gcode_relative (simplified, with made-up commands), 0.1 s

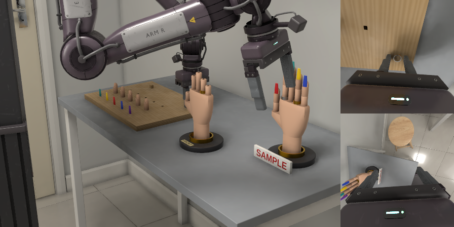R 449 -366 1025, 23 -8 -97, -85 -51 -16, 110. L 510 308 783, 0 0 -100, 97 24 0, 37. Base. Camera -64 -1261 1346, 28 90 -34, 95 -31 -2

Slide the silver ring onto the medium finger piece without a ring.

T2 G91 G1 X0.0 Y0.0 Z0.0 A0.0 B0.0 C0.0 S0.0
